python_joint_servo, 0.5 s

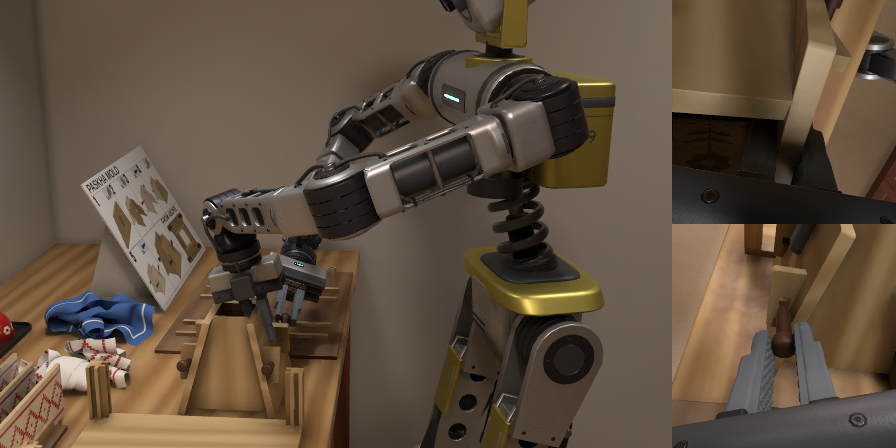R joints 47 57 -96 102 -6 16 -151, 367 -90 836, 26 87 -42, 93 -12 34, 16. L joints 71 8 -95 70 86 -87 138, 415 14 850, -25 7 -97, -93 24 26, 11. Torso joints 467. Base. Camera 524 1278 1388, -17 -95 -27, -98 17 0
right.servo_j([0.814, 0.992, -1.684, 1.782, -0.097, 0.276, -2.637])
right.gripper.move(0.016)
left.servo_j([1.239, 0.137, -1.657, 1.221, 1.499, -1.516, 2.417])
left.gripper.move(0.011)
torso.move(0.467)
base.move(0.000, 0.000, 0.000)

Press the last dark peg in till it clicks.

right.servo_j([0.827, 0.974, -1.697, 1.782, -0.105, 0.254, -2.623])
right.gripper.move(0.000)
left.servo_j([1.238, 0.137, -1.656, 1.223, 1.500, -1.511, 2.418])
left.gripper.move(0.000)
